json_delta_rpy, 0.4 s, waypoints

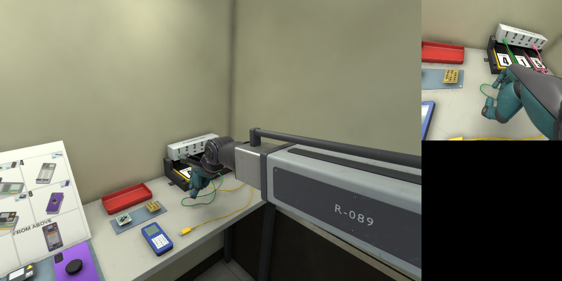R 696 152 830, 1 34 -94, 96 -25 -8, 8, tips 17 28 104, 18 67 105, 7 36 86, -9 32 79, -18 32 71. Base. Camera 108 333 1253, 86 -37 -36, -40 -92 -1

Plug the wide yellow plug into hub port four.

{"arm": {"position": {"x": -84.2, "y": 27.2, "z": -47.1}, "rotation": {"roll": -1.1, "pitch": -1.1, "yaw": 26.0}, "thumb": {"thumb_x": 0.0, "thumb_y": -0.1, "thumb_z": 0.0}, "index": {"index_x": -0.1, "index_y": -0.2, "index_z": 0.0}, "middle": {"middle_x": 0.0, "middle_y": 0.1, "middle_z": 0.2}, "ring": {"ring_x": -0.1, "ring_y": -0.1, "ring_z": -0.6}, "little": {"little_x": 0.9, "little_y": 0.3, "little_z": 0.6}}, "base": {"forward": -0.1, "left": -0.1, "turn_left": 0.0}}
